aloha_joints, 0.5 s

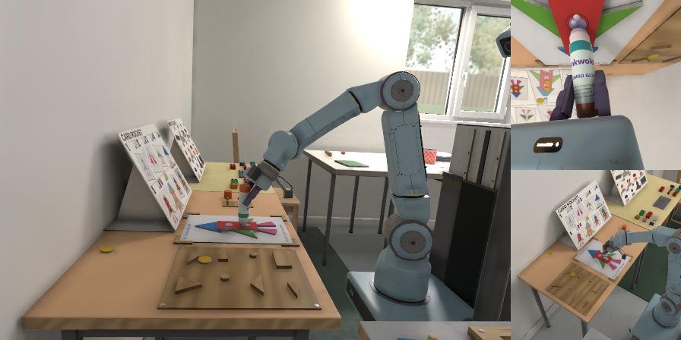R joints 15 7 8 120 25 28 -63, 529 -18 87, 54 17 -82, -36 93 -5, 29. Torso joints 253. Base. Camera 570 870 349, -7 -98 -19, -100 6 6
[0.268, 0.121, 0.143, 2.097, 0.441, 0.493, -1.100, 0.40, 0.253, 0.000, 0.000, 0.000]

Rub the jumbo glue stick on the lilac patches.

[0.264, 0.196, 0.148, 2.023, 0.439, 0.486, -1.088, 0.00, 0.253, 0.000, 0.000, 0.000]
